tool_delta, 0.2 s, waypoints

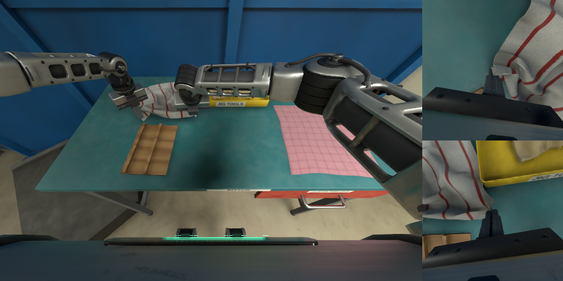R -66 395 420, -4 90 43, 100 0 10, 2. L -301 424 427, -2 100 -2, 76 3 65, 0. Base. Head 0 55. Camera 1298, 0 82 57, 100 0 0

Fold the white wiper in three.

R501495501500500500498 L500499499501500499500 B500500500
